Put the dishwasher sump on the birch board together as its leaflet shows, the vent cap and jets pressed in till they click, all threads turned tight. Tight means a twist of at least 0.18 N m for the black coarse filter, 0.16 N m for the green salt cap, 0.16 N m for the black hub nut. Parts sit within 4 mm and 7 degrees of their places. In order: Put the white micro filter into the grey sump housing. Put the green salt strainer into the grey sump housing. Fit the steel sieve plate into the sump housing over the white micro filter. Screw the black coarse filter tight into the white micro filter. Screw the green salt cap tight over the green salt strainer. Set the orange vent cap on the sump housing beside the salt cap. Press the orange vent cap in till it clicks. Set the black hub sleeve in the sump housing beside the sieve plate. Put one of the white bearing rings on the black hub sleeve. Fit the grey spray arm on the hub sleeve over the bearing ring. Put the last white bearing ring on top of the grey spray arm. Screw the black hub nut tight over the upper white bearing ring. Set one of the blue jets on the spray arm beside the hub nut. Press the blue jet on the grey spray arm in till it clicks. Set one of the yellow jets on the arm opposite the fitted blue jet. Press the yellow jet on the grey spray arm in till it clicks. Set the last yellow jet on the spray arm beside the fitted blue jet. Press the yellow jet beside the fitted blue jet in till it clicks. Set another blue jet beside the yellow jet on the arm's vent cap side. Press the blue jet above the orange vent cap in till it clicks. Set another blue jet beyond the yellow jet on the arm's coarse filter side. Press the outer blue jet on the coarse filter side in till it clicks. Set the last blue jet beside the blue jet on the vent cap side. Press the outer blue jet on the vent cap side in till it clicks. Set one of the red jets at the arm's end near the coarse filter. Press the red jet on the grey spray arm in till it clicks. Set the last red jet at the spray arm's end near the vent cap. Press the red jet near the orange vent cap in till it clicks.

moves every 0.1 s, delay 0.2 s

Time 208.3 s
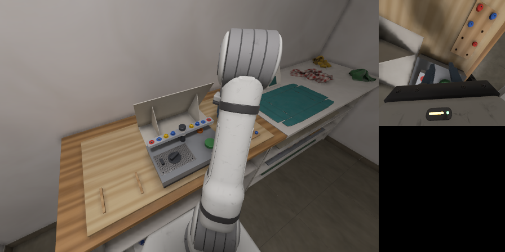C544 R545631401500600500586501448034e526527322

R545526508
R541525508
R536522508499500500500
R526516506
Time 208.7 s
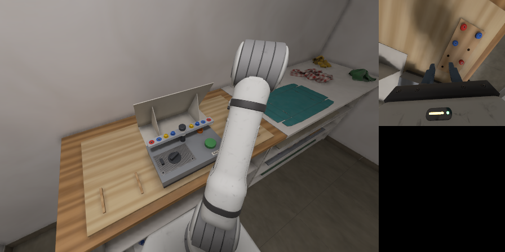C544 R565642405499600501586501448034e537534331

R516510504
R508505502
R505503501
R503502501
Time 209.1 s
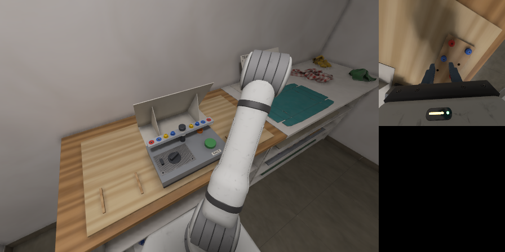C544 R577650408499600500586501448034e544541338

R502501501
hold
hold
hold
